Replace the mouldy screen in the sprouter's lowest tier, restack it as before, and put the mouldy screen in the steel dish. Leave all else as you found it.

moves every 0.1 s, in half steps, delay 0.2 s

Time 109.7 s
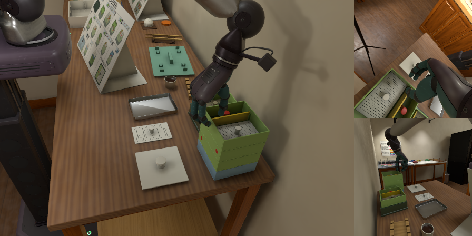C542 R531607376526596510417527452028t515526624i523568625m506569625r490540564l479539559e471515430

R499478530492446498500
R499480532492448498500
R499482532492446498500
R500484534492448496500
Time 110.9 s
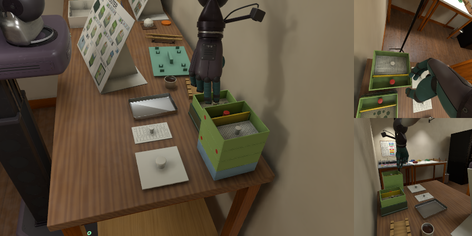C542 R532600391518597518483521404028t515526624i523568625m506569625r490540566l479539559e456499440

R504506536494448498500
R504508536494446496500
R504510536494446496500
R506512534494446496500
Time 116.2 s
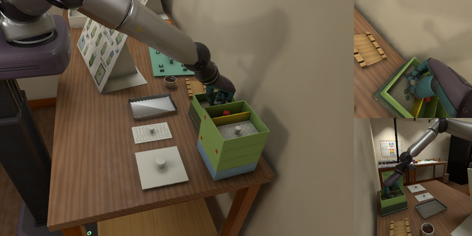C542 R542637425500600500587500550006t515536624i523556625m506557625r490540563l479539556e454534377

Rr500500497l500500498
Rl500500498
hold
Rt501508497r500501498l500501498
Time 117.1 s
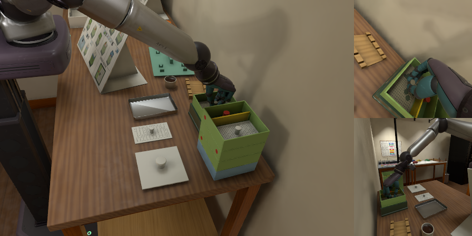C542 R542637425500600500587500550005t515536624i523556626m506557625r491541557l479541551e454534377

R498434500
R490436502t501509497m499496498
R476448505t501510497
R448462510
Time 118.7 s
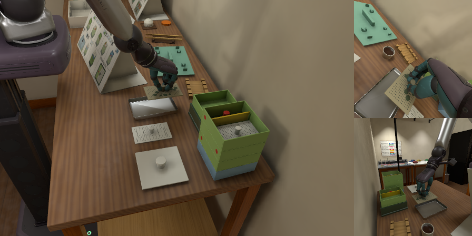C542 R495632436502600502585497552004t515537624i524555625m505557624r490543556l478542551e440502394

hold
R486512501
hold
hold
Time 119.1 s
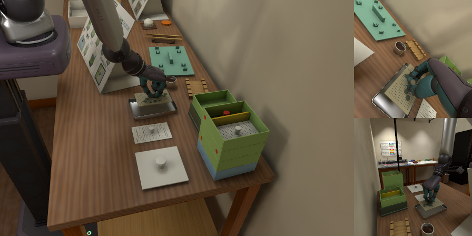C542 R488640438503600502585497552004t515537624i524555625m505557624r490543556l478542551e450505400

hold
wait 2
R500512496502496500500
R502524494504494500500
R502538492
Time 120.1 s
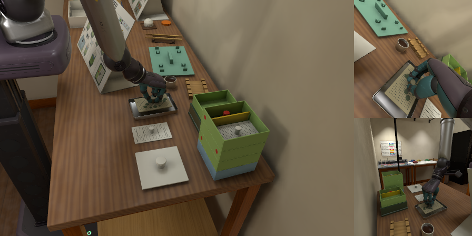C542 R489646437502600504584496555004t515537624i524555625m505557624r490543556l478542551e453510396

hold
hold
hold
hold
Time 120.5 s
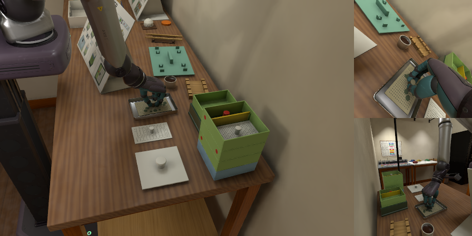C542 R489649437503600504584495555004t515537624i524555625m505557624r490543556l478542551e456515395

hold
hold
hold
R498500498
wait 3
R498500500t500507498i499495498m500497499
R498498500t500502500i500498500m500499500
Rt500499500i500501500m500501500
R498496500t500497500i500503500m500503500
R498496500t500495500i500505500m500505500
R498492500t500489500i500514500m500512500r500500503l500498504
R498478500t500491500i500511499m500508500r500499504l500499503
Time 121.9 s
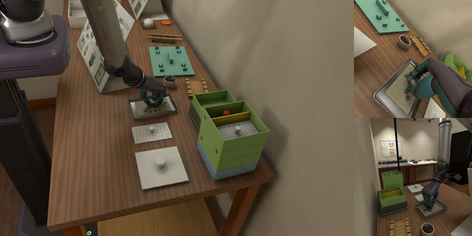C542 R489649437503600504584495555009t515535624i524557626m505559625r490543556l478542551e456515395

R498460498i500507499m501505500r500498507l501498506
R497446488500508500500i500501500r500499504l501499504
R499442474498516502500r500501503l500500503
R500446448498528502500r500500502l500500502
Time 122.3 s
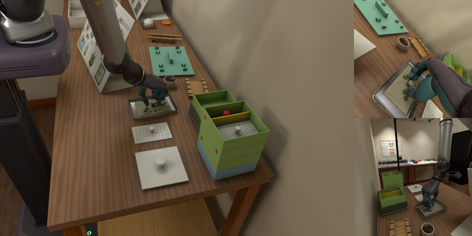C542 R489646437503600504584495554028t515525624i524568625m506568625r490541562l478540556e454512395

R502454424498538504500r500500502
R503472402498544504500
R503490390498546504500r500500501l501500501
R503510388496546502500r500499501
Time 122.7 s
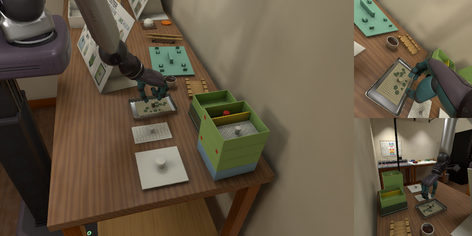C542 R489638429502600503591497542028t515525624i524568625m506568625r490541564l478539558e446504396

R501522392496544502500
R500526412496536502500r500499501
R499522432496528502500
R498514458
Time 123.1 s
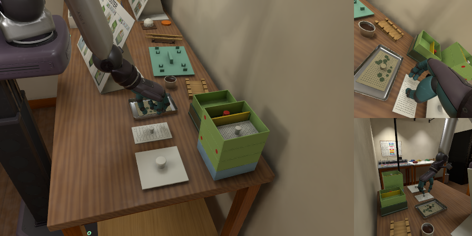C542 R490639412501600501598499519028t515525624i524568625m506568625r490540565l479539559e442503394

R499506478498510500500
hold
hold
R498500500500500500500
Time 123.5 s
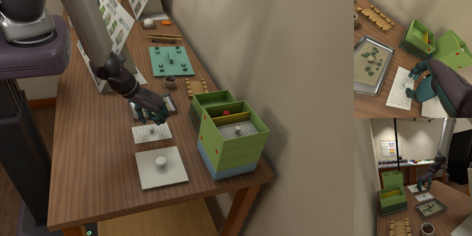C542 R490641405500600500600500509028t515525624i524568625m506568625r490540566l479539559e443504393

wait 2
R500518500t500504500i500495500m500496500
R500534498
R500548498i500495500m500496501
R500550498t500503501i500495500m500496501
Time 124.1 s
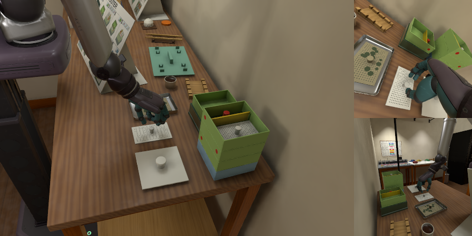C542 R490642405500600500600500509027t515526624i524567625m506568625r490540566l479539559e443505393

R498538500t500503500i500495500m500496500
Rt500504500i500494500m500494500
Rt500505500i500494500m500494500
Ri500494500m500495500
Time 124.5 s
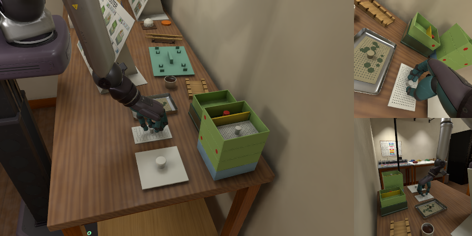C542 R490649405500600500600500509016t515530625i524560626m506562626r490540566l479539559e449511390

Rt500504500i500494500m500494500
Rt500500499i500498500m500494500
Rt501505499i499497499m500498499
Rt501510497i498496498m499498497r500501498l500500499
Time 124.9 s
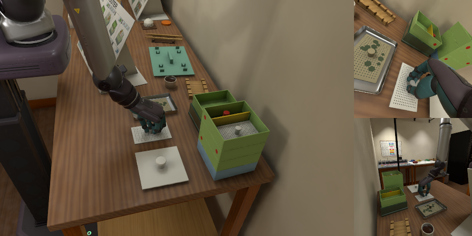C542 R490650405500600500600500509007t515533625i524555626m507556626r490540566l479539559e450512390

Rt501512497i499497498r500500497l500500497
Rt501510497m500497498
R500496500i499495498r500500497
R500486500t501508498m500496498r500500497l501501498
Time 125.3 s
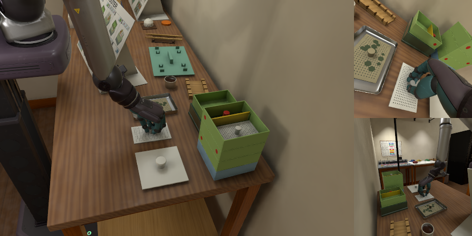C542 R490650405500600500600500509005t515535624i524554626m506556625r490540564l479539558e450512390

R504472502m499495498l501501498
R514452507r500500497l501501498
R529434513500498500500l500500498
R547412520500498498500t501509497m500496498r500501497l500500498
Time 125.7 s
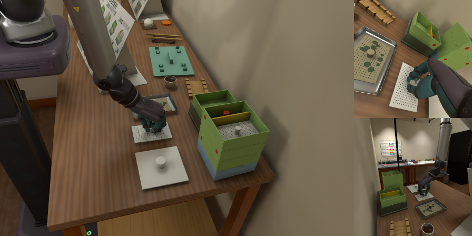C542 R490649405500600500600500509005t515535624i524554626m506556625r490540561l479540555e449511391

R561398527500496498500l500500498
R578396534r500501498l500501498
R592402542500496498500t501509497i498494498m500495498r500501498
R606418547
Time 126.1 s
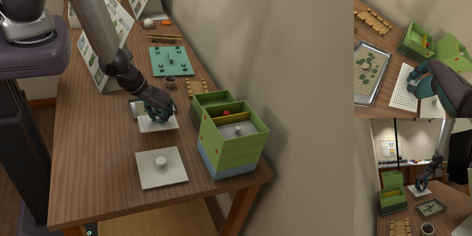C542 R496638407501600500600499510004t515535624i524554626m506556625r490541558l479540553e443502396

R617436553502496498500
R625460554t501510497r499502499
R631478554502496496500
R630498550t501511497
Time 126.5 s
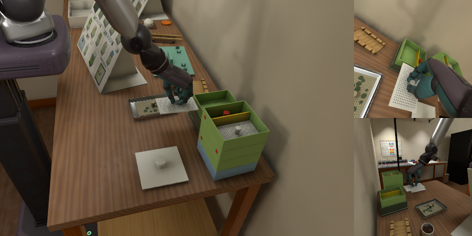C542 R511624414501600500599499512005t515535624i524554626m506555625r490542556l478541551e440497402

R624510544
R604516535500498498500
R579514528
R547510518
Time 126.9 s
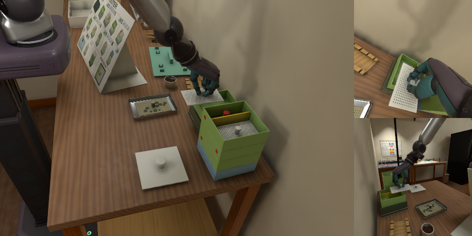C542 R532623421502600501599498513004t515535624i524554626m506555625r490543556l478541551e450502406

hold
R508500504
hold
R498498500500500498500
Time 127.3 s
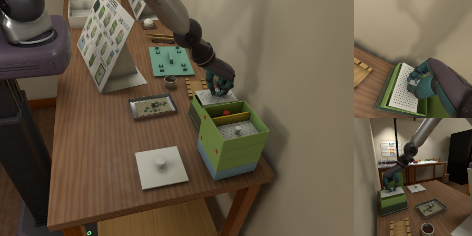C542 R542625425502600501599498514004t515535624i524554626m506556625r490543556l478541551e457506408

hold
hold
R498498500
hold
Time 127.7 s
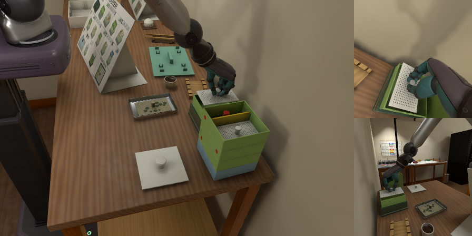C542 R542625425503600501599497514004t515535624i524554626m506556625r490543556l478541551e457507409

Rt500510497
hold
hold
R498496498
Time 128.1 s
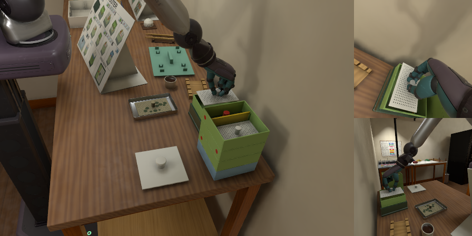C542 R542625425503600501599497514004t515535624i524554626m506556625r490543556l478541551e457507409

hold
hold
R498498500
hold
hold
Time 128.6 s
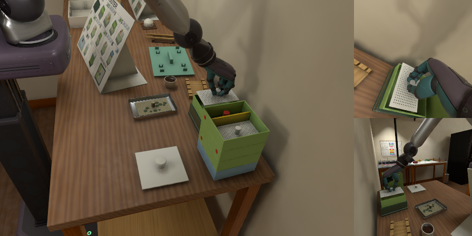C542 R542624425503600501599497514004t514535624i524554626m506556625r490543556l478541551e457506409

R496508500
R496518500498500500500
R494526500
R496528500
R496530502
R498532500
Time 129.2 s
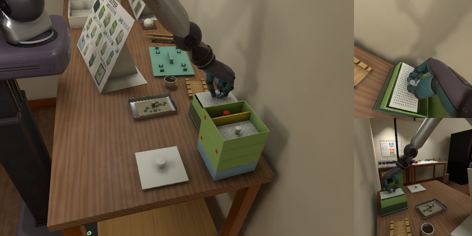C542 R542627425503600500599497514004t514535624i524554626m506556625r490543556l478541551e458507409

R498538500
R498542500
R498538500
R498530500
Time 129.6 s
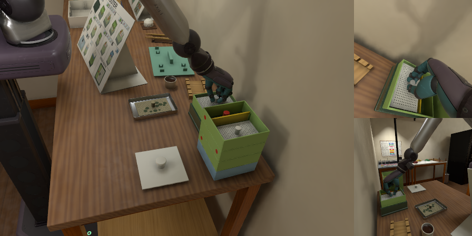C542 R542633425503600500599497514004t514535624i524554626m506556625r490543556l478541551e461510411

hold
hold
hold
hold
